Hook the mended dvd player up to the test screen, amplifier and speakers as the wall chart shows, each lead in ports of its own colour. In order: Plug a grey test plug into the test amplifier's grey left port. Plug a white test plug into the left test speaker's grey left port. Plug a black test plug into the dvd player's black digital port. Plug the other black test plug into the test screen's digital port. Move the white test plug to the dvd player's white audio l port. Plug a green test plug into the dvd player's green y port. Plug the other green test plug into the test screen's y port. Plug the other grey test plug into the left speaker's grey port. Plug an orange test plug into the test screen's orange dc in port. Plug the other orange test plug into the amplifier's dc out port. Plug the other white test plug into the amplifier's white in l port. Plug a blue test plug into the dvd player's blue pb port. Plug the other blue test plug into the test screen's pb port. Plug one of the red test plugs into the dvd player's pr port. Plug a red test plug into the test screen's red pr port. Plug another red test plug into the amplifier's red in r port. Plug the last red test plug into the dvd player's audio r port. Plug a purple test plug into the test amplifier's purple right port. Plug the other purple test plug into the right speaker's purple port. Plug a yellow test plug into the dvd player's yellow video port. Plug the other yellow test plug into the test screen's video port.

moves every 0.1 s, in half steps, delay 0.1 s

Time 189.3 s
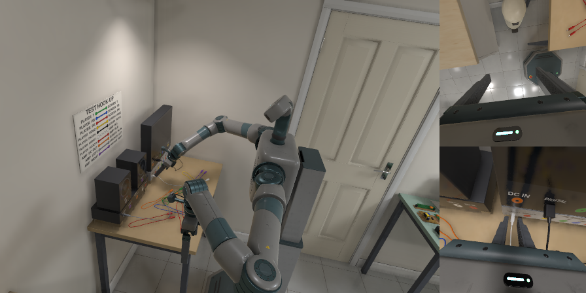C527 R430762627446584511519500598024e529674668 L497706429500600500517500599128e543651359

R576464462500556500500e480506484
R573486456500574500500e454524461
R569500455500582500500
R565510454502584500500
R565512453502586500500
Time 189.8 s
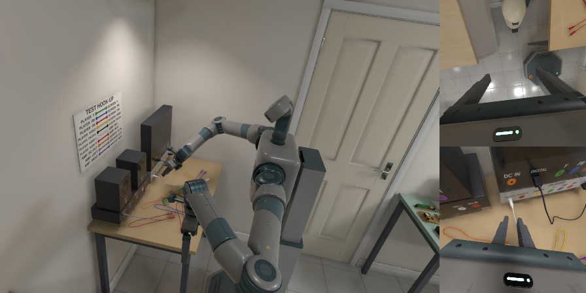C527 R444759619457584534563501578024e523679661 L497706429500600500517500599128e543651359

R567512453502586500500
R567512453500586500500e433536417
R567512453500584498500e429508419
R565512454500584498500e432496423
R563512454502582498500e445508430
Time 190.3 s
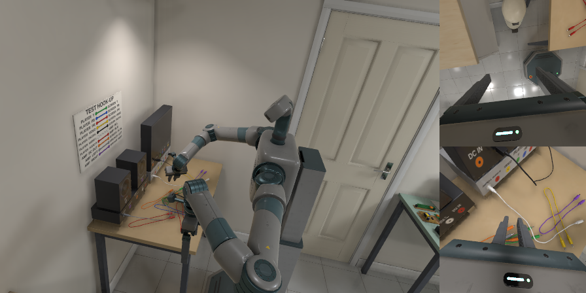C527 R457761609484584552596500528024e510685646 L497706429500600500517500599128e543651359

R562516458502578498500e456510437
R553524465500566500500e471518448
R543536473500552500500
R527542482500534500500
R516540491
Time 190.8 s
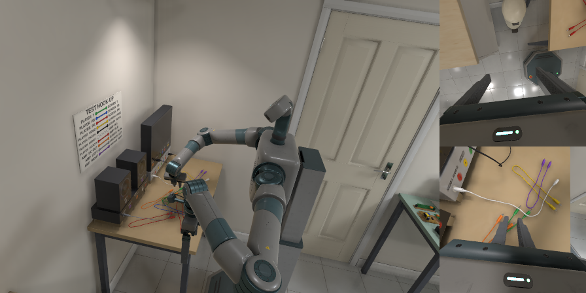C527 R468767602509583555599500483024e504689636 L497706429500600500517500599128e543651359

R507526497
R504514501
hold
hold
hold
hold
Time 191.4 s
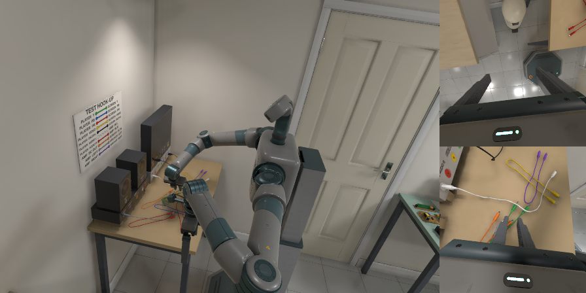C527 R468771602511583554598500480024e504691634 L497706429500600500517500599128e543651359

R499504506500510500500
R498510512500522500500
R497518520500534500500
R496522524500540500500
R495524528500544500500
R499524530500544500500
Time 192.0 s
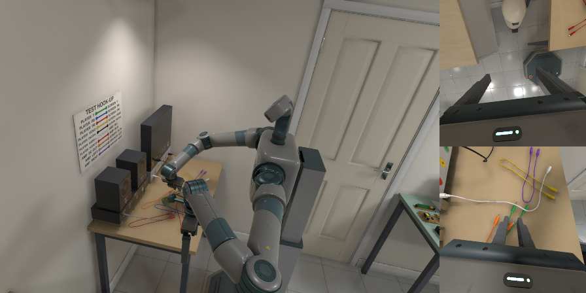C527 R467774605521583551592500462024e505694633 L497706429500600500517500599128e543651359

R508526538500536502500
R517528544500526502500
R523524543500516502500
R524514537
R516506523
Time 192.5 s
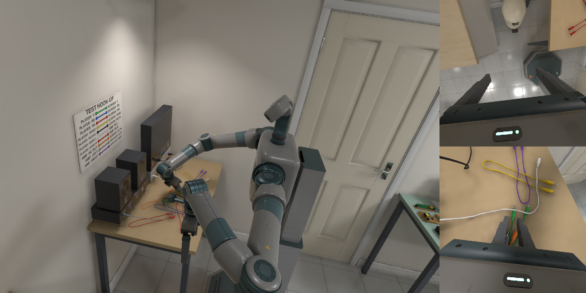C527 R469780613532583545582500443024e508697636 L497706429500600500517500599128e543651359

R510502512
hold
hold
hold
hold
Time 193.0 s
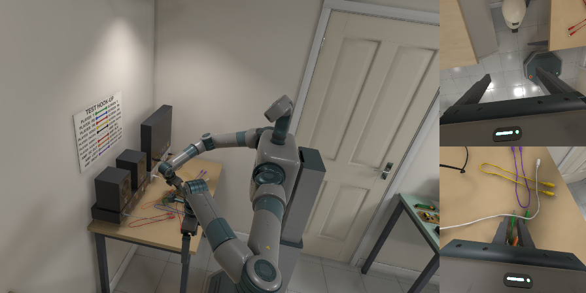C527 R470780615532583545582500442024e509697638 L497706429500600500517500599128e543651359

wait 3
R504500503
hold
hold
R505500507
R508500510
R508500510
hold
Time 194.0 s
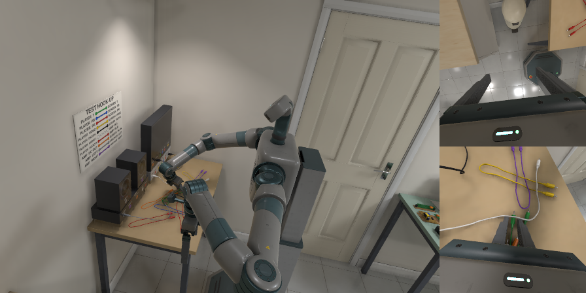C527 R471780616532583545582500442024e510697639 L497706429500600500517500599128e543651359

hold
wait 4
R498498498
R497498493
R495498493
hold
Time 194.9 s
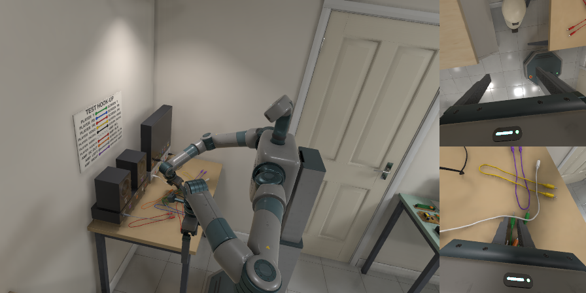C527 R471780615532583545582500442024e510697638 L497706429500600500517500599128e543651359

hold
hold
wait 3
R505500505
R509500508
R508500510
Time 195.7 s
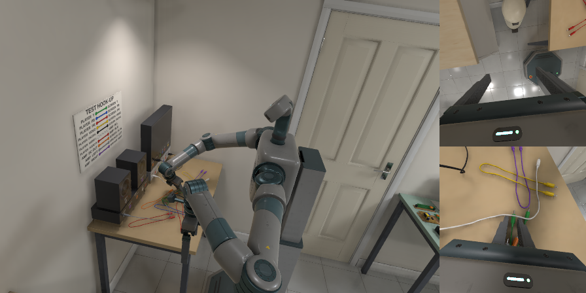C527 R471780615532583545582500442024e510697638 L497706429500600500517500599128e543651359

hold
hold
hold
hold
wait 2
R502498500500500500476
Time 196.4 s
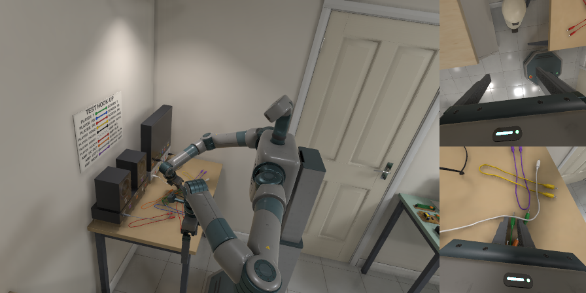C527 R471780616532583545582500442024e510697639 L497706429500600500517500599128e543651359

hold
hold
hold
hold
hold
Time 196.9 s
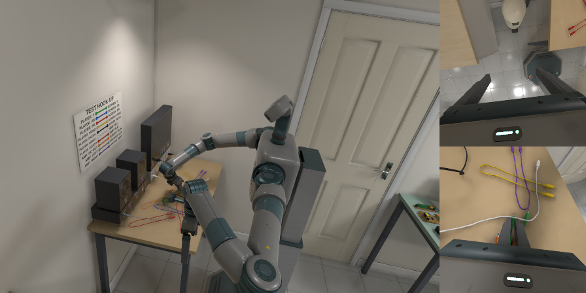C527 R471780616532583545582500442010e510697639 L497706429500600500517500599128e543651359

R497496493
R487490480
R476470465495500503500
R469440458493500505500e482488485
R471404458488496508500e487476502
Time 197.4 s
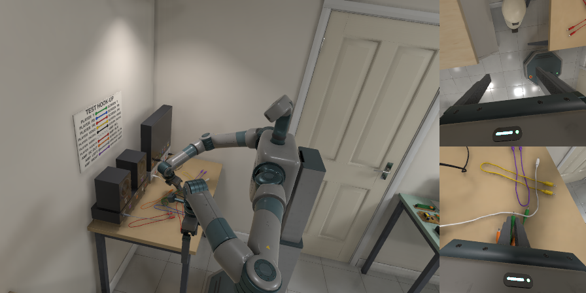C527 R468776611531584544582500442010e508696636 L497706429500600500517500599128e543651359

R475370467486492510500
R479348478484482509500e490418537
R480340484484470507500e479374539
R478338486487460506500e472332534
R478338486489454502500e474308524
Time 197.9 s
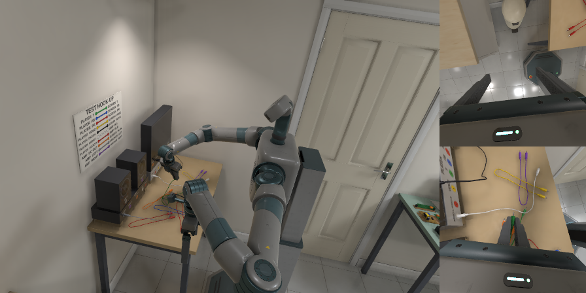C527 R462747605518590539590501456010e505677643 L497706429500600500517500599128e543651359

R478336484494454501500e479296506 Le498502502
R480336486498454500500e487292492
R482336487502456498500e494298475
R484334487507456497500e501314462
R484334487513458498500e509322451
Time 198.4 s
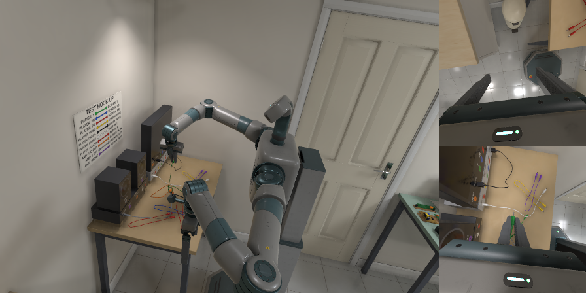C527 R457713602505591542599500488010e502635642 L497706429500600500517500599128e543651359

R484334487516460499500e516332442
R484334487520460500500e521346437
R486334487524462500500e530354434
R488336488524464502500e535374439
R488338488524466504500e546374437
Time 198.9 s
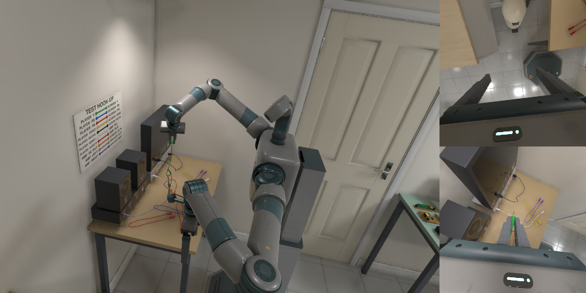C527 R453679599491584554599500517010e508602630 L497706429500600500517500599128e543651359

R490350490521468506500e548392447
R491366492517472505500e545414461
R495394493513478504500
R497420495508484503500
R498448498506488501500
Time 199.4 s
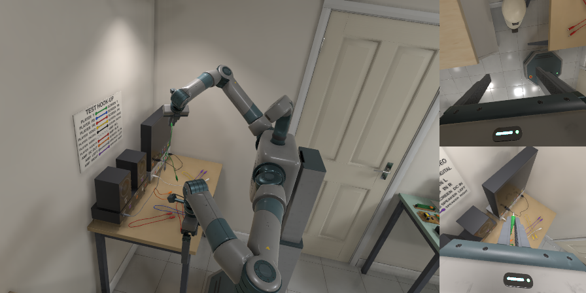C527 R451653596477577560593500536010e517585623 L497706429500600500517500599128e543651359

hold
R502488502
hold
hold
hold
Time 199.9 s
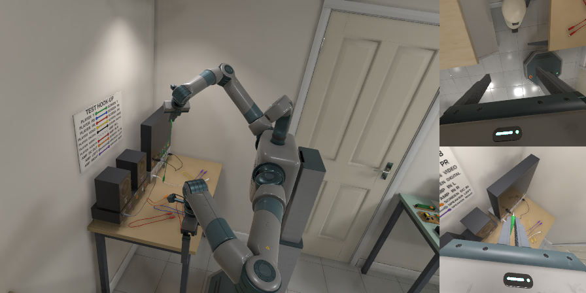C527 R451649596475576560592499538010e518584623 L497706429500600500517500599128e543651359

hold
hold
hold
hold
hold
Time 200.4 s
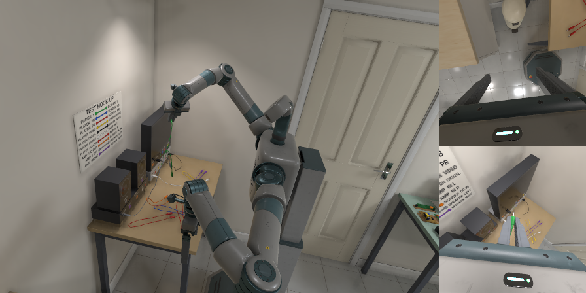C527 R451649596475576560592499538010e518584623 L497706429500600500517500599128e543651359

hold
hold
hold
hold
hold
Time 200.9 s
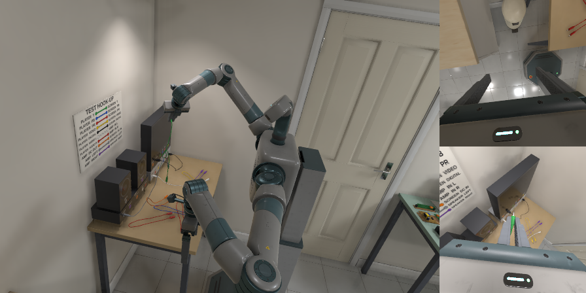C527 R451649596475576560592499538010e518584623 L497706429500600500517500599128e543651359

hold
hold
hold
hold
hold
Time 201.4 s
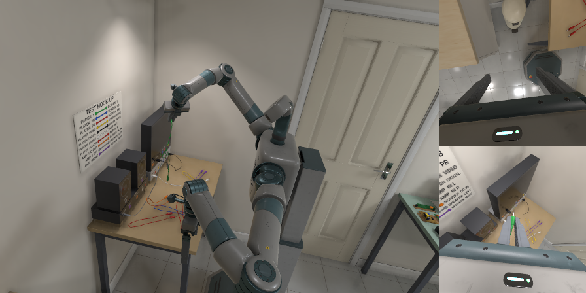C527 R451649596475576560592499538010e518584623 L497706429500600500517500599128e543651359

hold
hold
hold
hold
hold
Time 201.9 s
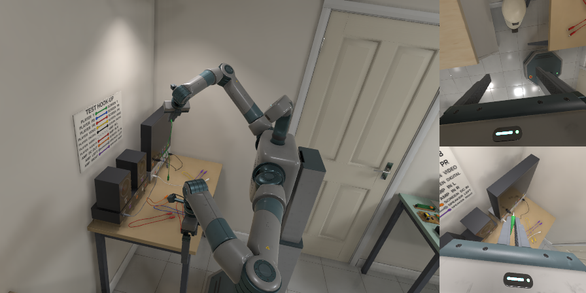C527 R451649596475576560592499538010e518584623 L497706429500600500517500599128e543651359

hold
hold
hold
hold
hold
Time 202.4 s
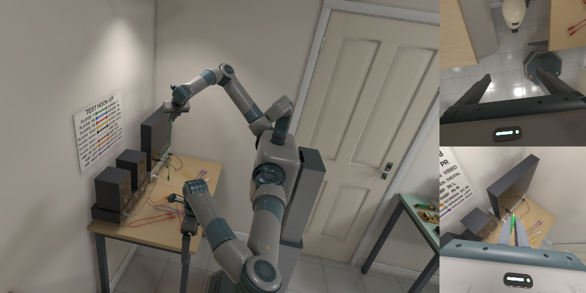C527 R451649596475576560592499538010e518584623 L497706429500600500517500599128e543651359

hold
hold
hold
hold
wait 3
R510508514
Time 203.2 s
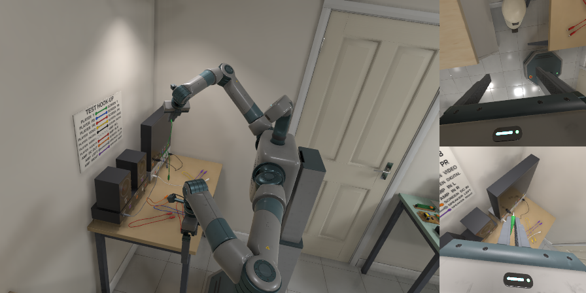C527 R451649596475576560592499538010e518584623 L497706429500600500517500599128e543651359

R520518528
R532532548
R542542564
R548550575498500500500
R549554578
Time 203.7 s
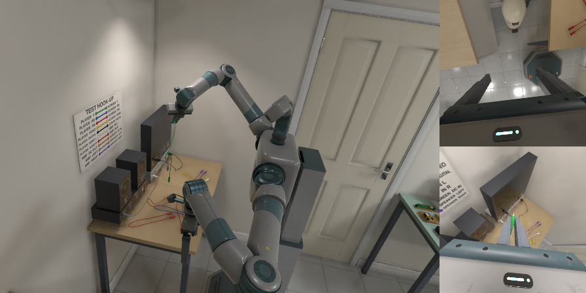C527 R456656606475576560592500539010e522587633 L497706429500600500517500599128e543651359

R551554580e538528574
R551552580e541528570
R553548582e546530573
R555546583e548534573
R554544585e554538576
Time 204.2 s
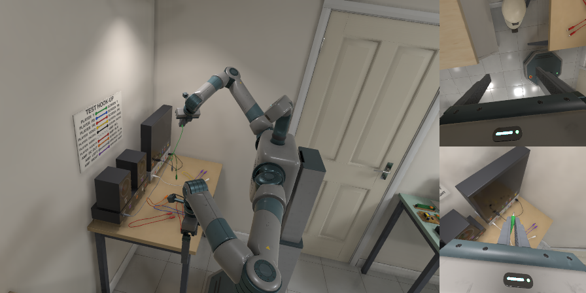C527 R466667622475576560592500539010e531593649 L497706429500600500517500599128e543651359

R554540587e556540573
R555536589e564542574
R555532589e570544573
R557530591e577546570
R557526591e580550567
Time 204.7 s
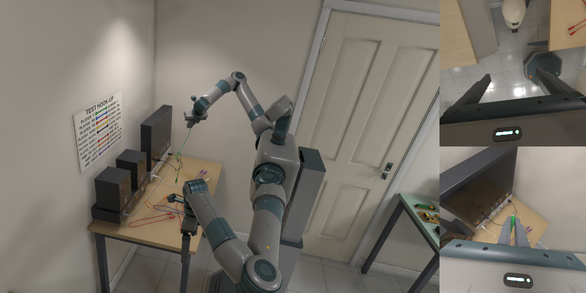C527 R477675641475576560592500539010e545602665 L497706429500600500517500599128e543651359

R557524591e586552566
R557520591e591556563
R557518591e593570561
R557516591e595590561
R554512589e592590553
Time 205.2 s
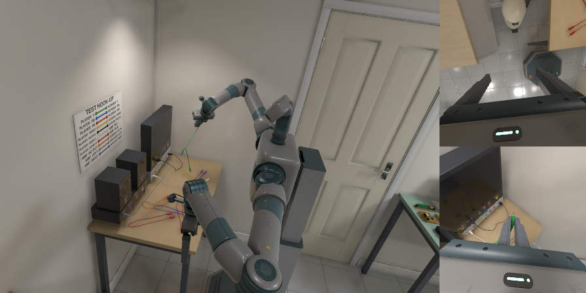C527 R488680660475577559592500539010e565615679 L497706429500600500517500599128e543651359

R552510584e588580542
R544506571
R533506553
R519504530
hold
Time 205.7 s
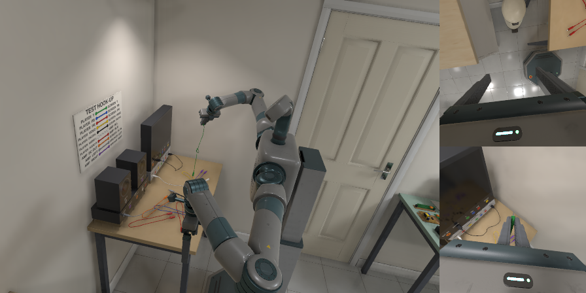C527 R496682674475576560592500539010e579629685 L497706430500600500517500599128e543651359

R504498503502500500500
hold
hold
hold
hold
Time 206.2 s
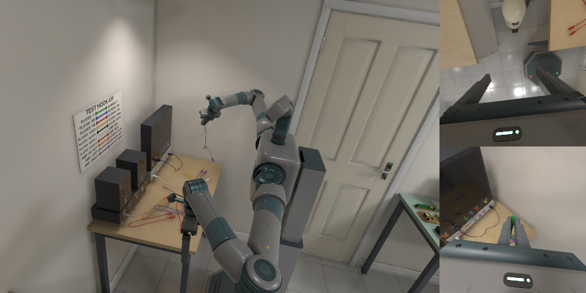C527 R496682674475576560592500539010e580629686 L497706430500600500517500599128e543651359

hold
hold
hold
R502498498
hold
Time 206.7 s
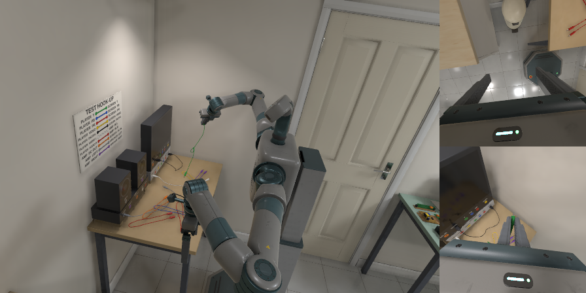C527 R496682674475576560592500539010e580629686 L497706429500600500517500599128e543651359

hold
R502498498
hold
hold
hold
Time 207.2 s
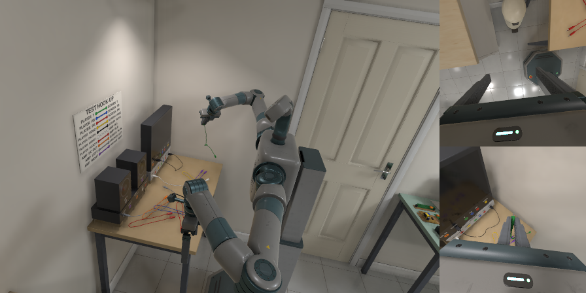C527 R496682674475576560592500539010e580629686 L497706430500600500517500599128e543651359

hold
hold
hold
hold
hold
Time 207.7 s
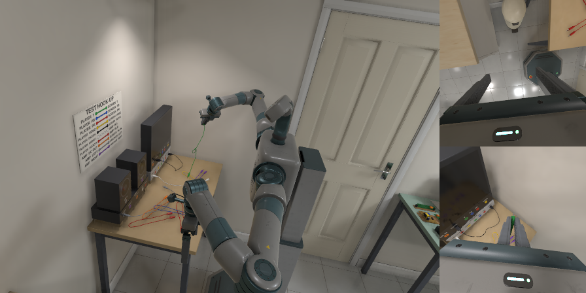C527 R496682674475576560592500539010e580629686 L497706430500600500517500599128e543651359

hold
hold
hold
hold
hold
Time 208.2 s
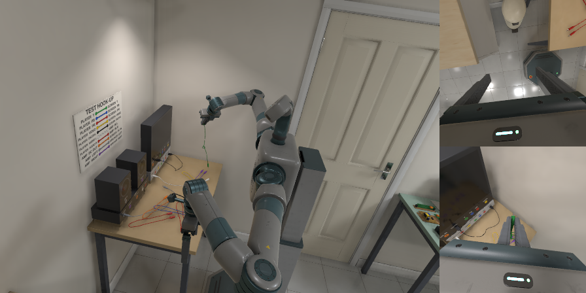C527 R496682674475576560592500539010e580629686 L497706430500600500517500599128e543651359

hold
hold
hold
hold
hold
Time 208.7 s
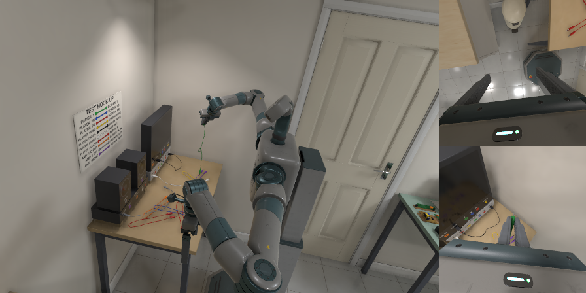C527 R496682674475576560592500539010e580629686 L497706430500600500517500599128e543651359

hold
hold
hold
hold
hold
